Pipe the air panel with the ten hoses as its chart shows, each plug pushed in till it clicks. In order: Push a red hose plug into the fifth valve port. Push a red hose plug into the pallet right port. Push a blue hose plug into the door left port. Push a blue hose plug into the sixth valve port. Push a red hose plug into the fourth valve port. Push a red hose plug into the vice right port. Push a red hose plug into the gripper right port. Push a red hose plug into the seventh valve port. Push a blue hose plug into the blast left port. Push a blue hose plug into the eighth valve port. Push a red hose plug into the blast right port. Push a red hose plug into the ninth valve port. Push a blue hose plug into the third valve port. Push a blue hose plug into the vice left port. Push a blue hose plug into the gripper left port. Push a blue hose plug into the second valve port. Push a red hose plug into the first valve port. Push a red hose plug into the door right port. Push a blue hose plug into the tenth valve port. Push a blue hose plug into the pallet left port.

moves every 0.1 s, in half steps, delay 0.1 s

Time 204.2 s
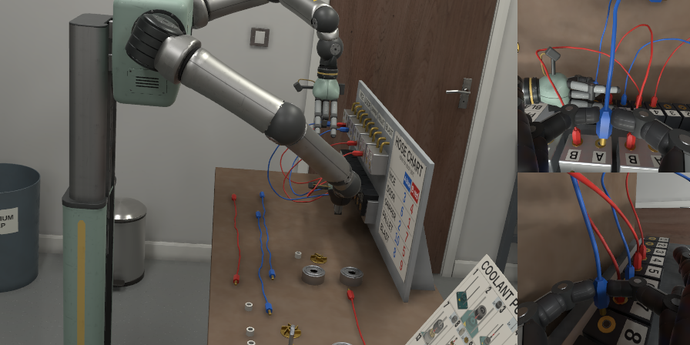C520 R578684725505549587498413549008t500484629i523578645m500509628r477584643e525602621 L561631731503600495498505600007t500515627i523412641m500490630r477413641e516539791

R497498499
hold
hold
R502496499
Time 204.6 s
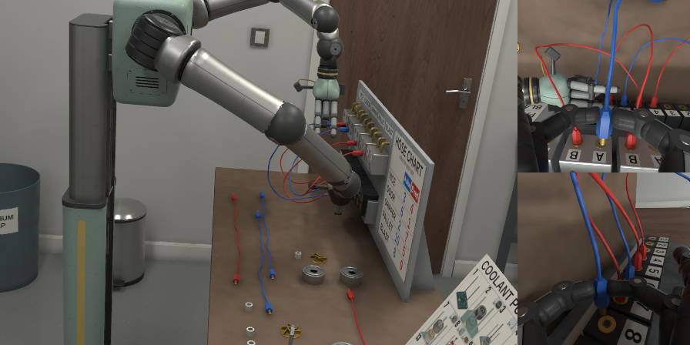C520 R578684725505549587498413549008t500484629i523578645m500509628r477584643e525602621 L561631731503600495498505600007t500515627i523412641m500490630r477413641e516539791

R511492498
R516492500
R514496501
R511500503
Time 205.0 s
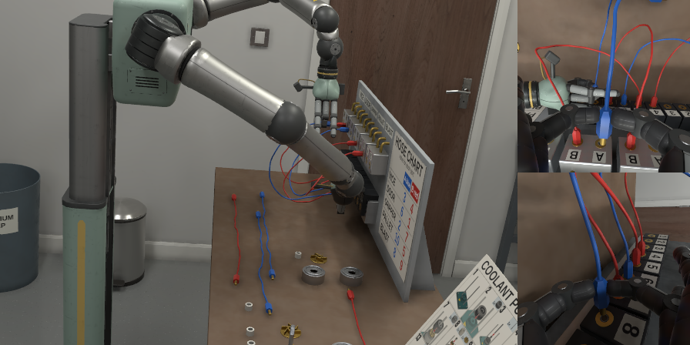C520 R581683725505548587498413549008t500484629i523578645m500509628r477584643e525601623 L561631731503600495498505600007t500515627i523412641m500490630r477413641e516539791

R510502506
R509502507
R506500506
R507498503
